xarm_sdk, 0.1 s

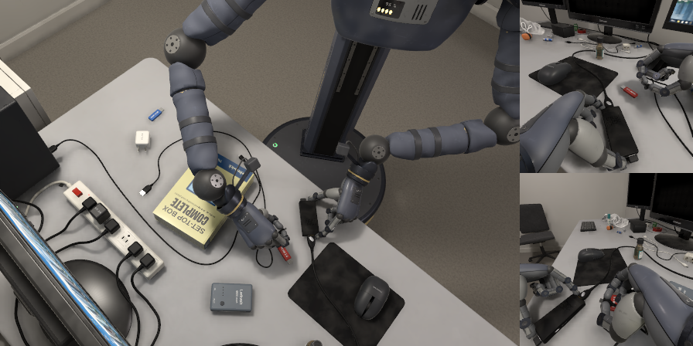R 495 -156 52, -23 61 -76, 84 52 16, 0, tips 18 34 107, 19 54 109, 7 44 68, -10 42 60, -22 40 54. L 426 -77 13, 16 -62 -77, -97 -25 -1, 61, tips 16 5 124, 15 -97 125, 7 -45 63, -10 -43 56, -22 -42 51. Base. Camera 880 -230 1028, -48 0 -88, -14 99 7
right.set_servo_cartesian([495.5, -156.2, 51.7, 168.0, -39.2, 129.6])
right.set_gripper_position(0)
right.move_thumb(17.6, 34.4, 106.8)
right.move_index(18.7, 54.3, 108.6)
right.move_middle(6.9, 44.3, 67.5)
right.move_ring(-9.8, 41.8, 60.5)
right.move_little(-21.6, 40.2, 54.2)
left.set_servo_cartesian([426.5, -77.4, 12.8, -179.6, -39.8, -76.0])
left.set_gripper_position(540)
left.move_thumb(15.7, 4.9, 124.3)
left.move_index(14.5, -96.9, 125.0)
left.move_middle(6.6, -45.3, 62.8)
left.move_ring(-9.9, -42.9, 55.8)
left.move_little(-22.0, -41.9, 51.0)
base.move(0.0, 0.0, 0.0)

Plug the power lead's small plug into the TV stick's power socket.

right.set_servo_cartesian([482.0, -159.6, 48.1, 172.8, -34.1, 122.2])
right.set_gripper_position(3)
right.move_thumb(18.3, 38.5, 104.1)
right.move_index(18.9, 51.2, 106.8)
right.move_middle(6.9, 44.4, 67.7)
right.move_ring(-9.8, 41.8, 60.6)
right.move_little(-20.7, 40.8, 54.2)
left.set_servo_cartesian([426.8, -77.4, 12.2, -179.4, -39.8, -76.1])
left.set_gripper_position(410)
left.move_thumb(14.8, -27.7, 124.4)
left.move_index(16.8, -65.2, 125.0)
left.move_middle(6.6, -45.4, 62.8)
left.move_ring(-10.0, -43.0, 55.5)
left.move_little(-21.6, -42.0, 51.1)
